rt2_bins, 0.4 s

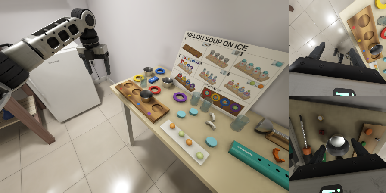R 12 -725 40, 0 0 -100, -94 35 0, 83. L 562 311 163, 0 0 -100, 8 -100 0, 79. Base. Head 10 42. Camera 122 15 441, 73 13 -67, 17 -98 0

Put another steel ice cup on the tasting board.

0 128 128 128 128 128 128 120 128 128 128 128 128 128 73 128 128 128 128 128
